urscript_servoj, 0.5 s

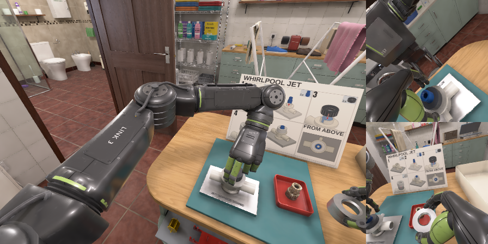R joints 82 80 -77 136 -115 42 -86, 427 -164 156, 13 73 -67, 99 -17 1, 53, tips 15 11 125, 24 79 125, 6 79 125, -10 42 56, -22 42 51. L joints 100 13 -99 66 131 -112 -127, 445 75 107, -1 -1 -100, 100 -6 0, 67, tips 16 -6 124, 23 -88 125, 6 -88 125, -10 -42 59, -22 -40 53. Torso joints 352. Base. Camera 98 44 490, 71 43 -56, 52 -85 0
servoj([1.4270, 1.3894, -1.3451, 2.3678, -2.0069, 0.7334, -1.5062]) # right
rq_move(115) # right
set_thumb([0.015, 0.011, 0.125]) # right
set_index([0.024, 0.079, 0.125]) # right
set_middle([0.006, 0.079, 0.125]) # right
set_ring([-0.010, 0.042, 0.056]) # right
set_little([-0.022, 0.042, 0.051]) # right
servoj([1.7410, 0.2326, -1.7300, 1.1463, 2.2784, -1.9493, -2.2232]) # left
rq_move(78) # left
set_thumb([0.016, -0.006, 0.124]) # left
set_index([0.023, -0.088, 0.125]) # left
set_middle([0.006, -0.088, 0.125]) # left
set_ring([-0.010, -0.042, 0.059]) # left
set_little([-0.022, -0.040, 0.053]) # left
set_torso([0.352])
set_base([0.000, 0.000, 0.0000])

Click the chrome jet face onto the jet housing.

servoj([1.5152, 0.9863, -1.3621, 2.2808, -2.0789, 0.8577, -1.3716]) # right
rq_move(154) # right
set_thumb([0.018, 0.051, 0.114]) # right
set_index([0.022, 0.058, 0.121]) # right
set_middle([0.005, 0.059, 0.119]) # right
set_ring([-0.011, 0.042, 0.056]) # right
set_little([-0.021, 0.042, 0.051]) # right
servoj([1.8486, 0.2730, -1.7522, 1.1839, 2.3025, -1.9639, -2.2192]) # left
rq_move(79) # left
set_thumb([0.015, -0.006, 0.124]) # left
set_index([0.024, -0.088, 0.126]) # left
set_middle([0.007, -0.088, 0.126]) # left
set_ring([-0.010, -0.041, 0.065]) # left
set_little([-0.022, -0.040, 0.058]) # left
set_base([0.000, 0.000, 0.0002])
